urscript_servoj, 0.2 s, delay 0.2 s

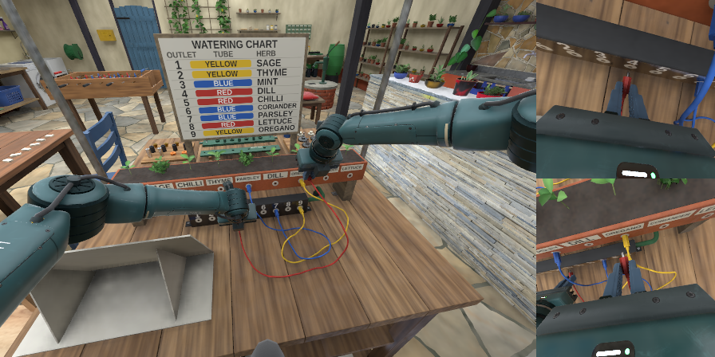R joints 108 21 -124 75 93 -47 45, 650 -128 213, 48 8 -88, 17 -99 1, 13. L joints 82 16 -114 72 -123 56 -95, 613 99 44, 49 9 -87, 17 -99 0, 13. Torso joints 484. Base. Head 0 35. Camera 117 0 579, 82 0 -58, 0 -100 0
servoj([1.8899, 0.3749, -2.1674, 1.3070, 1.6260, -0.8280, 0.7928]) # right
rq_move(224) # right
servoj([1.4312, 0.2763, -1.9825, 1.2520, -2.1544, 0.9742, -1.6658]) # left
rq_move(226) # left
set_torso([0.484])
set_base([0.000, 0.000, 0.0000])
set_head([-0.0018, 0.6177])

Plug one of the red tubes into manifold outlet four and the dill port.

servoj([1.8867, 0.3728, -2.1664, 1.3005, 1.6287, -0.8284, 0.7880]) # right
rq_move(254) # right
servoj([1.4204, 0.2453, -1.9653, 1.1472, -2.0955, 0.9479, -1.7562]) # left
rq_move(254) # left
